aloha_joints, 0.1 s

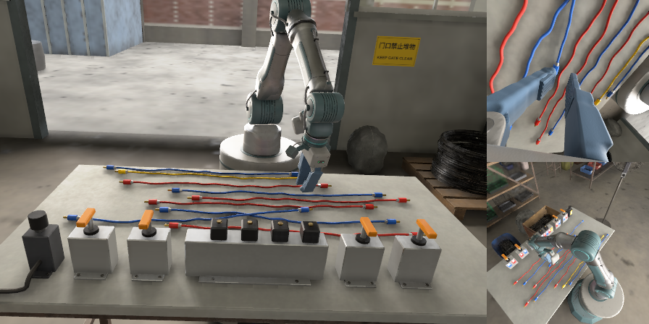R joints -12 25 103 -1 68 -91, 482 91 900, -27 -7 -96, -94 -22 28, 22. Torso joints 62. Base. Camera 1417 -108 1369, -91 2 -40, 1 100 4
[-0.204, 0.434, 1.799, -0.010, 1.184, -1.593, 0.24, 0.062, 0.000, 0.000, 0.000]

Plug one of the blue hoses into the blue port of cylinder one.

[-0.207, 0.454, 1.808, -0.009, 1.156, -1.591, 0.24, 0.062, 0.000, 0.000, 0.000]
